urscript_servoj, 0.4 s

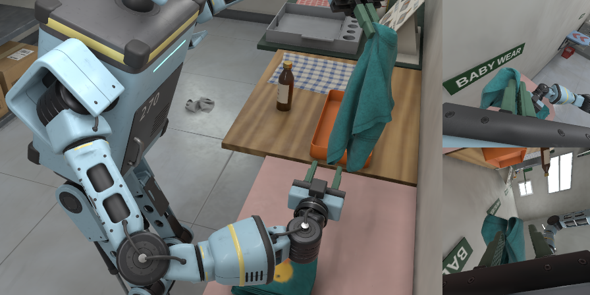R joints 62 30 -50 79 -36 55 -91, 535 -40 1019, 3 99 10, -100 3 0, 44. L joints 131 39 -86 95 105 -45 6, 573 52 1320, 51 -73 -46, -82 -57 0, 5. Torso joints 468. Base. Camera 599 -904 1703, -28 75 -60, 94 35 0
servoj([1.0805, 0.5260, -0.8667, 1.3850, -0.6222, 0.9524, -1.5797]) # right
rq_move(152) # right
servoj([2.2925, 0.6832, -1.4930, 1.6546, 1.8277, -0.7812, 0.1025]) # left
rq_move(243) # left
set_torso([0.468])
set_base([0.000, 0.000, 0.0000])

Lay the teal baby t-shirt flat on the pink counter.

servoj([1.1245, 0.4576, -0.9270, 1.3625, -0.6281, 0.8821, -1.5706]) # right
servoj([2.2919, 0.6830, -1.4936, 1.6549, 1.8272, -0.7801, 0.1040]) # left
rq_move(252) # left
